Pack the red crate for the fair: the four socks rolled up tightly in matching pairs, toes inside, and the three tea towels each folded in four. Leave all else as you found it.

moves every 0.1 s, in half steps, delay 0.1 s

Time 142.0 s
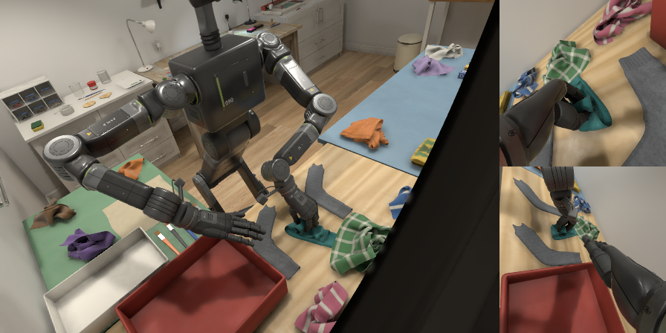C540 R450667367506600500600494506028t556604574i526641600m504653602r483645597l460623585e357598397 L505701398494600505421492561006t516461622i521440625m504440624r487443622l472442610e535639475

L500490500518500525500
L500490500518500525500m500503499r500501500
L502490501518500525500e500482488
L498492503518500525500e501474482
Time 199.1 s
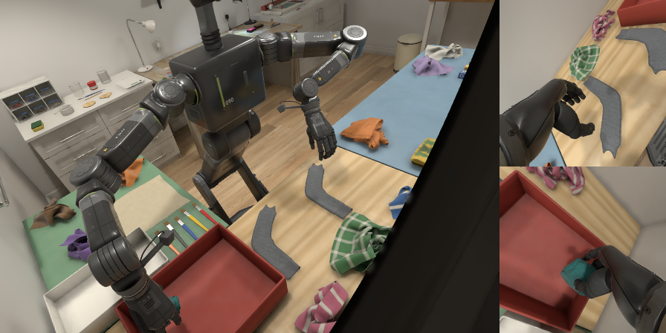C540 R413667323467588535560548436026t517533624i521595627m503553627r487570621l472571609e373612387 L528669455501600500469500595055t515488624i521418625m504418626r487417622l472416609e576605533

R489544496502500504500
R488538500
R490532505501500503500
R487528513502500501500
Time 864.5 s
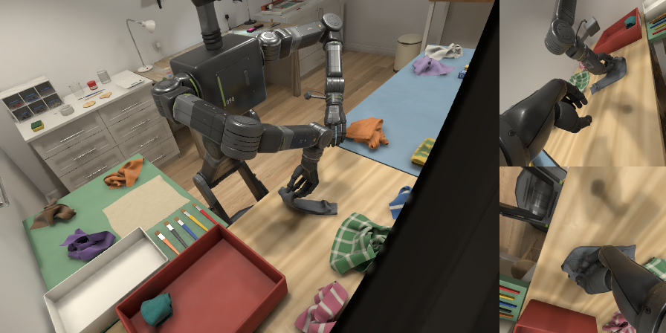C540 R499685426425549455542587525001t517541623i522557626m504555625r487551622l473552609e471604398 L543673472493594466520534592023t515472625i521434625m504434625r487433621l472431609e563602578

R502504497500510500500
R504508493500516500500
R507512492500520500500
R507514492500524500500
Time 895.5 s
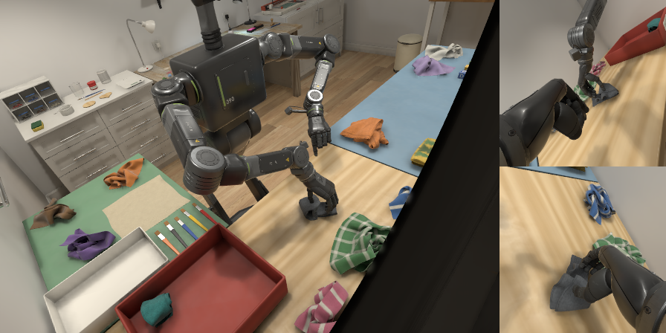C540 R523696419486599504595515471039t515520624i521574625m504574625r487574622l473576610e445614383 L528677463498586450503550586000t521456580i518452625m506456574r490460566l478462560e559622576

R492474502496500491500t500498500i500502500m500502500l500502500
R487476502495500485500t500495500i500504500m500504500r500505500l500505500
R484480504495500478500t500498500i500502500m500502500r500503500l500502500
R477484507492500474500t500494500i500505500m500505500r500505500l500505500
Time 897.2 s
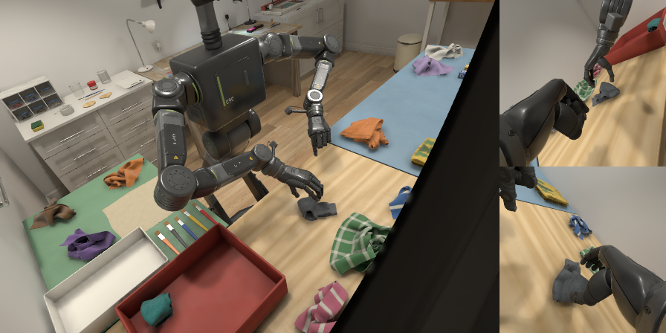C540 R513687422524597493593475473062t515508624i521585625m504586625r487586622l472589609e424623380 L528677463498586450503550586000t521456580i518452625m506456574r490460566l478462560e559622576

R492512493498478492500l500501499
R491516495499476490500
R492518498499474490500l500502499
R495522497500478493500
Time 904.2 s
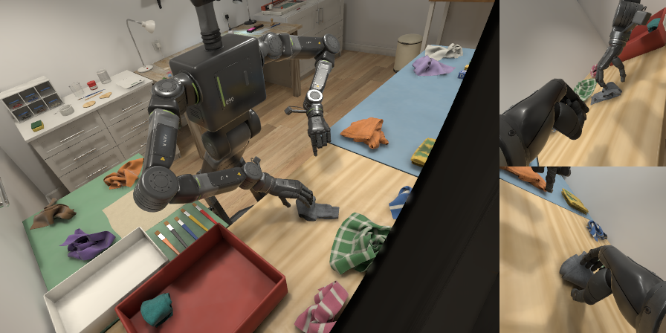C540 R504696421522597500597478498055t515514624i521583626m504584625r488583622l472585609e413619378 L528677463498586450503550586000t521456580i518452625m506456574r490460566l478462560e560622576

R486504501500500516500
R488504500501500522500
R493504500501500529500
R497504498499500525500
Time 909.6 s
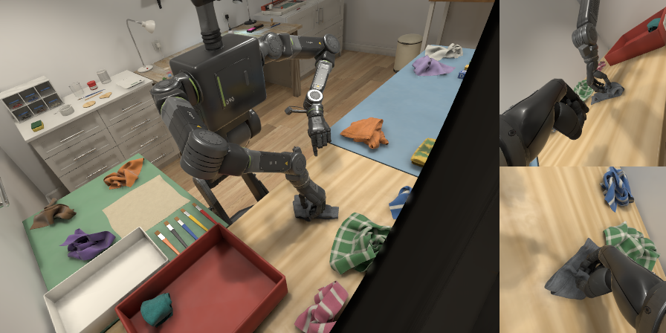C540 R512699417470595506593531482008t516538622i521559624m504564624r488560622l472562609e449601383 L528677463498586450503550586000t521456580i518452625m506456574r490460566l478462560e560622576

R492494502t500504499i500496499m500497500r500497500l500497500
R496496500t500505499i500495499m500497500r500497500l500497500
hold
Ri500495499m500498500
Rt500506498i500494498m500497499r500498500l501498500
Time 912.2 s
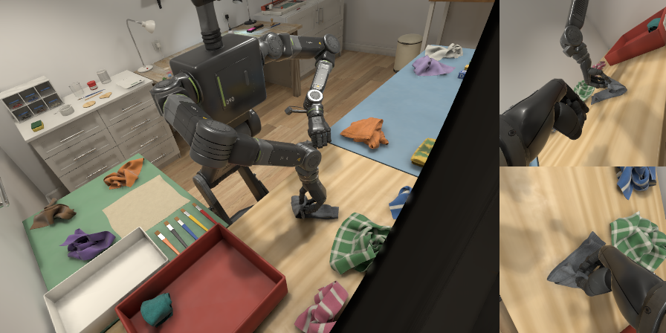C540 R509693418445583510581556484002t516539623i521556625m504557624r488552622l472554610e455597386 L528677463498587450503550586000t521456580i518452625m506456574r490460566l478462560e560622576

R486484503506500529500
R485486502506500529500e513520510
R485490502505500526500
R486496501504500528500
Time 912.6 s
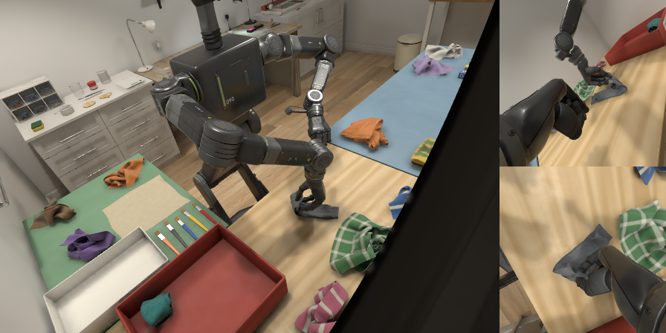C540 R506690418429569514568572487002t516539623i521556625m504557624r488552622l473553610e459599388 L528677463498586450503550586000t521456580i518452625m506456574r490460566l478462560e560622576

R490506501506500529500
R495516501505500526500e528542526
R497522501505500519500e517546522
R499522497502498513500e514540520
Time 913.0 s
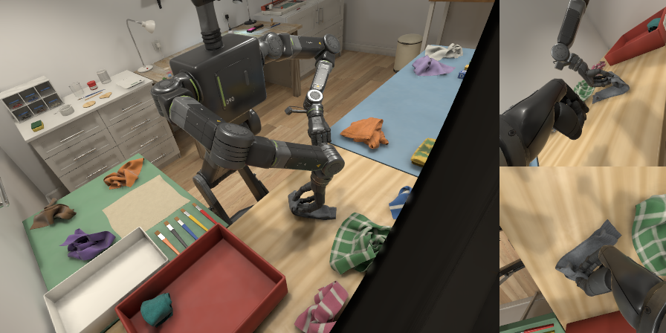C540 R504691419417553516552585490002t516539623i521556625m504557624r488552622l473553610e464605393 L528677463498587450503550586000t521456580i518452625m506456574r490460566l478462560e560622576

R505518496
R509516496
R511510497
R509508496
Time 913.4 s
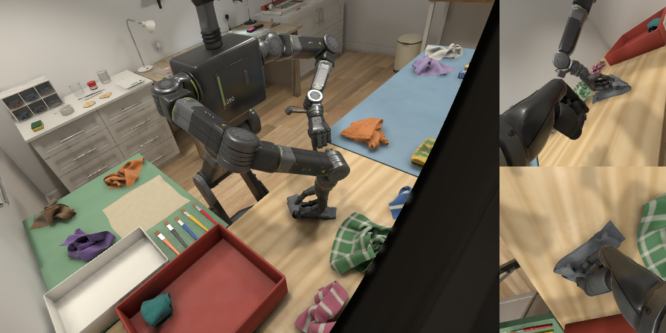C540 R505695418415550516549587491002t516539623i521556625m504557624r488552622l473553610e467612397 L528677463498587450503550586000t521456580i518452625m506456574r490460566l478462560e559622576

hold
hold
hold
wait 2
R497496501
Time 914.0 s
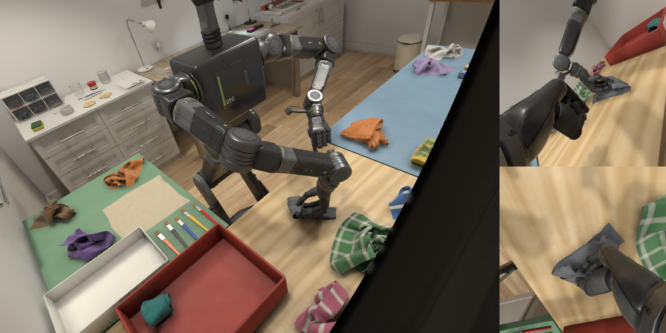C540 R506696418415550516549587490002t516539623i521556625m504557624r488552622l473553610e468613398 L528677463498587450503550586000t521456580i518452625m506456574r490460566l478462560e559622576

hold
hold
R498498499 L497498498
L486498492500494500500
R500498500502498501500 L474500482498486499500
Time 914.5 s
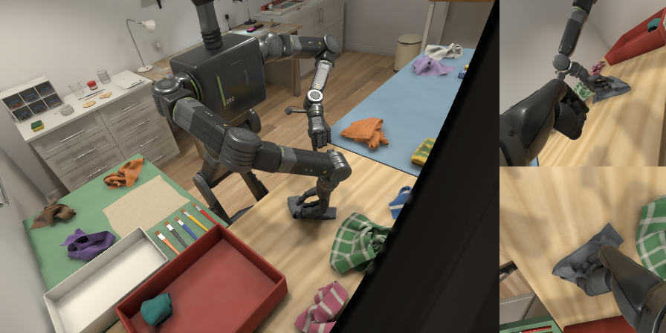C540 R506696418415550516549587490002t516539623i521556625m504557624r488552622l473553610e468613398 L528677463498587450503550586000t521456580i518452625m506456574r490460566l478462560e560622576

R503498499502496501500 L461502472497480498500
R503498499500494500500 L454502463497474498500
R502498501498494499500 L446506458494470499500
R500498500500496500500 L443508454494468499500
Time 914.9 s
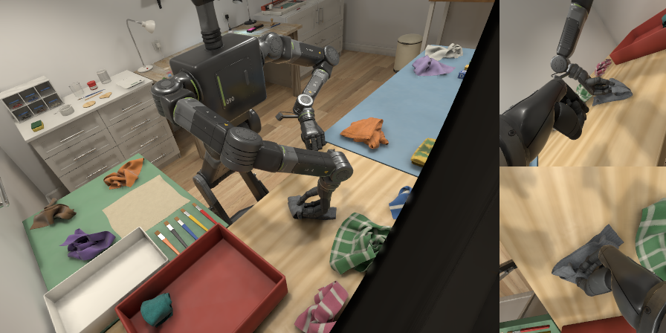C540 R507696418414550514549587492002t516539623i521556625m504557624r488552622l473553610e469613399 L522677457505585448491552585000t521456580i518452625m506456574r490460566l478462560e557635569

R500498500500498500500 L443510454495466497500e429616432
L445512455495466497500e418606427
L446514454495468497500e410592429
R498498499 L450514451497470498500e405576429
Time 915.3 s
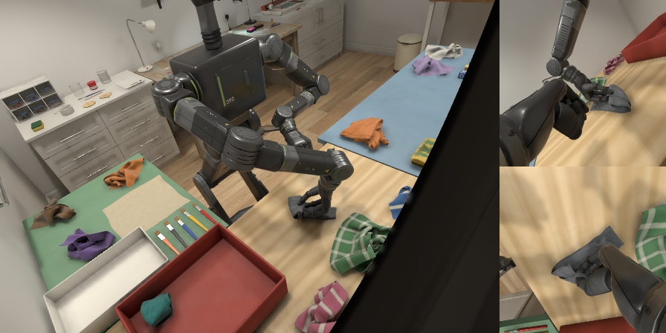C540 R508696418414550512549587493002t516539623i521556625m504557624r488552622l473553610e470613399 L511680447519583448472556578000t521456580i518452625m506456574r490460566l478462560e542659555

L451516442498472499500e405564424
L452520436500476500500e410550420
L459524433500476500500e417536420
L467528434500476500500
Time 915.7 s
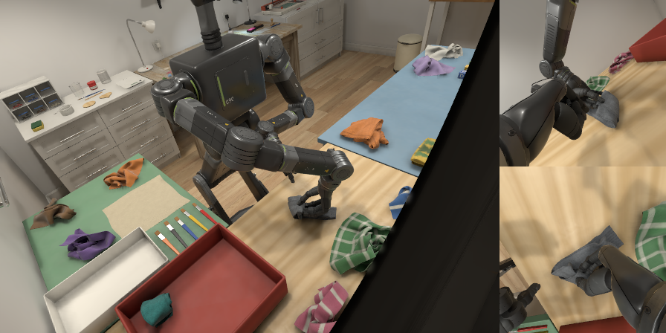C540 R507696418414550512549587493002t516539623i521556625m504557624r488552622l473553610e470613399 L501684435530582451457557570000t521456580i518452625m506456574r490460566l478462560e522673539

L478532443500476500500
L488536458500478500500
L498542476500486500500
L507544488
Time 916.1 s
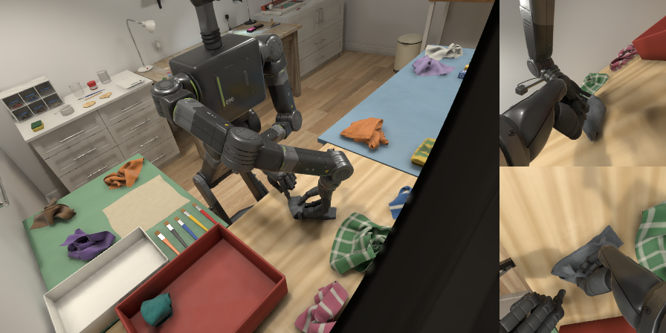C540 R507696417414550512549587493002t516539623i521556625m504557624r488552622l473553610e470613399 L497691423538582457445557561000t521456580i518452625m506456574r490460566l478462560e508677525

L509540496
L507532500
L503520502
L501510503
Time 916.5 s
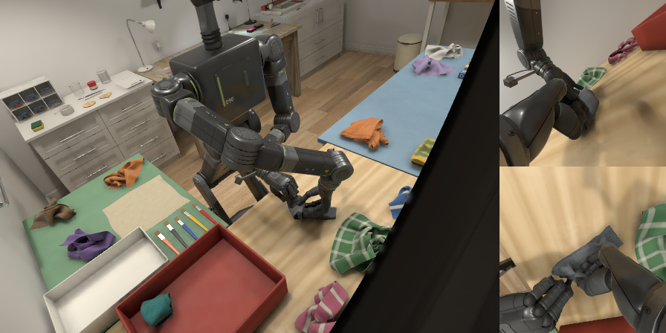C540 R507696418414550512549587493002t516539623i521556625m504557624r488552622l473553610e470613399 L498699422539582458444557560000t521456580i518452625m506456574r490460566l478462560e506677525

R499496502499500497500 L501506503
R499494502500500496500 Li499500500
R500492500500500493500t500505498i500496498m501500500r499503500l499503500
R501494498498500492500t500499500i500501499m500502500r499506500l500505500
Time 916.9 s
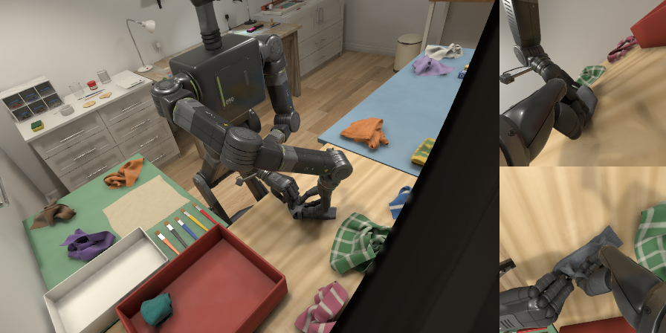C540 R507695418415551512551586493002t516539623i521556625m504557624r488552622l473553610e469613398 L498701422539582458444557560000t521456580i517452625m506456574r490460566l478462560e507677525

R503496499497500489500t499491501i500508500m500508501r500513500l500509500
R504498500498500487500t499490501i500509500l499510500
R510500499499500486500t500490501i500508500m500506500l500509500
R514500499499500486500t500496500i500503500m500502500 Li500501500
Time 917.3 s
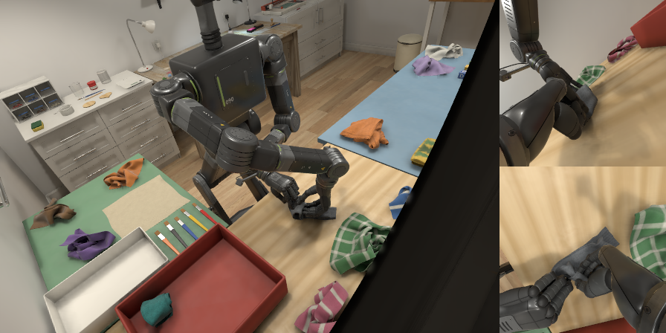C540 R508695417419558511557582492015t515532624i521562625m504563625r488562622l472562610e466611396 L498701422539582458444557560000t521456580i517451625m506456574r490460566l478462560e507677525

R518500497498500487500t500499500
R521500496499500490500
R524498496498500492500 Li500501500
R524492496497500489500
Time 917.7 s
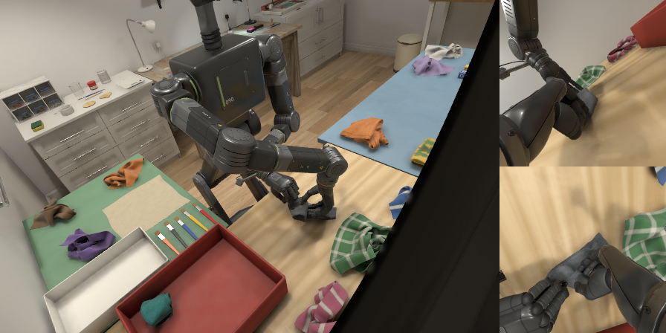C540 R512696416425565511564576491022t515528624i521565625m504565625r488565622l473567609e466610395 L498701422539582458444557560000t521456580i517452625m506456574r490460566l478462560e507677525

R520480498498500485500e496476491
R513468498496500479500t500498500i500503500m500503500r500503500l500503500 Le505498496
R500460500497500475500
R495456501496500472500
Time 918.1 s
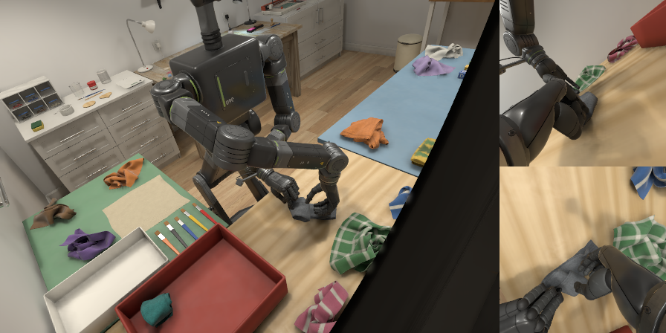C540 R517693416432573509572568490022t515528624i521566625m504565625r488565622l473567609e464606393 L498701422539582458444557560000t521456580i517453624m506456574r490460566l478462560e507677525

R493470503498500480500
hold
hold
Li499499500
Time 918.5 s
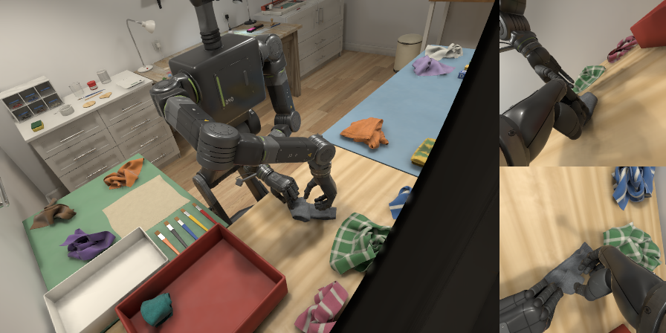C540 R516687416443582508581557489027t515526624i521568625m504568625r488568622l473570609e458600388 L498701422539582458444557560000t521456580i517453624m506456574r490460566l478462560e507677525

hold
Li499498501
hold
R501498503 Li499497501
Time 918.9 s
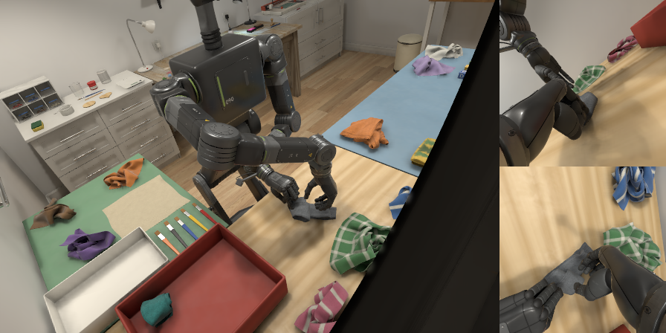C540 R517687416443582508581558489027t515526624i521568625m504568625r488568622l473570609e458600388 L498701422539582458444557560000t521456580i517454624m506456574r490460566l478462560e507677525

hold
hold
hold
L495484504i500501500
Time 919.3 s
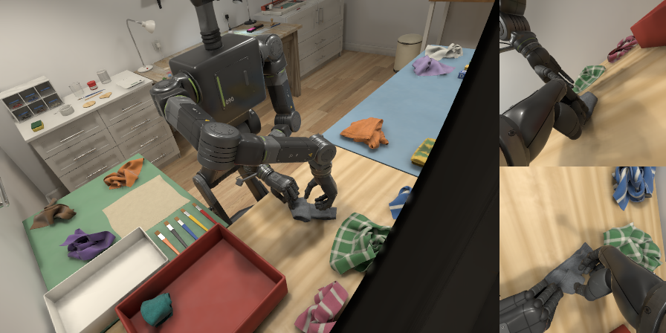C540 R517687416443582508581558489027t515526624i521568625m504568625r488568622l473570609e458600388 L498701422539582458444557560000t521456580i517451625m506456574r490460566l478462560e507677525

L493470508
L488458512
L490454517500504500500
L497452528498514499500
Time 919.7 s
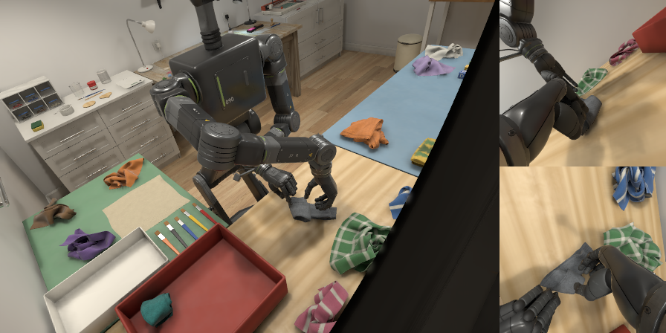C540 R517687416443582508581558489027t515526624i521568625m504568625r488568622l473570609e458600388 L497695424538582458444557560000t521456580i517452625m506456574r490460566l478462560e507677526

L510454541498522499500e557492541
L525458552500526500500
Rt500497500i500502500m500503500r500503500l500503500 L537464559500526500500
R500494504500498496500 L545470562500526500500
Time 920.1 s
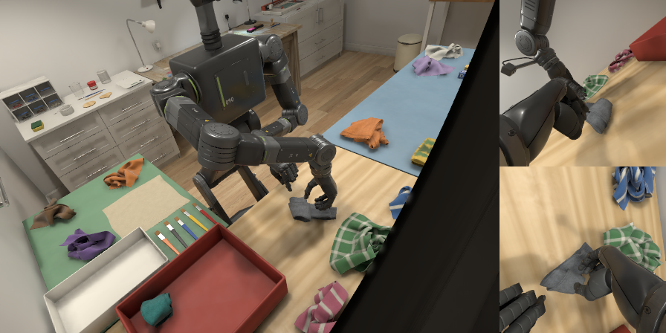C540 R517687416443582508581558489027t515526624i521568625m504568625r488568622l473570609e458600388 L500686432531582452455557568000t521456580i517452625m506456574r490460566l478462560e517676534

R499490506500494488500t500497500i500502500r500503500l500503500 L547478558500526500500e595448576
R497486510500490481500t501497500i500503500m500502500r500503500l500503500 L546484551500528500500
R494484510500488477500 L547490547500532500500
R490486513501486475500 L549494543500534500500
